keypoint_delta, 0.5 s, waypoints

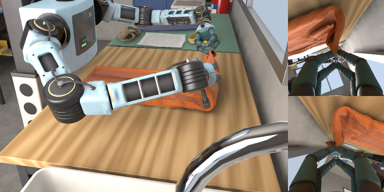R 189 367 819, 33 38 86, -91 37 19, 0, tips 19 -8 129, 19 8 128, -19 5 128, -19 -5 128. L 252 366 1091, -4 38 -92, 91 -37 -19, 0, tips 19 9 129, 19 -7 128, -19 -5 128, -19 5 128. Base. Camera 1335, 0 47 88, 100 1 0

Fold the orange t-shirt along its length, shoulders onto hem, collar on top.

R499499500t499520488i500470479m500471480r500528480 L499500501500499499500499499t500479488i500530479m500529478r500471478 B367500501
